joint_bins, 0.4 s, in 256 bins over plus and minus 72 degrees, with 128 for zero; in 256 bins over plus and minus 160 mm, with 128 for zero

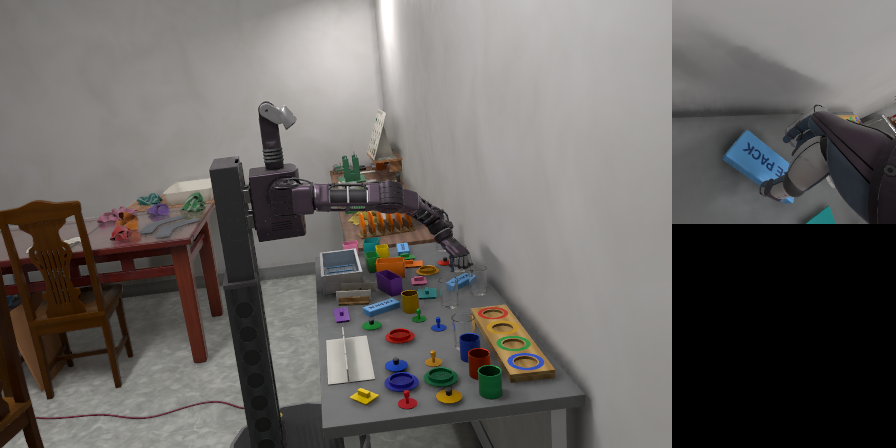R joints 87 10 -123 62 68 -75 120, 613 -115 47, -1 0 -100, 54 -84 -1, 39, tips 13 4 105, 13 75 105, 5 37 63, -8 34 56, -17 33 50. Torso joints 673. Base. Camera 27 -1935 752, 10 96 -25, 98 -13 -11

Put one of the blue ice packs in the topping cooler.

127 128 128 127 128 128 128 122 128 128 128 128 128 128 128 128 128 128 128 128 128 128 128 128 128 128 128
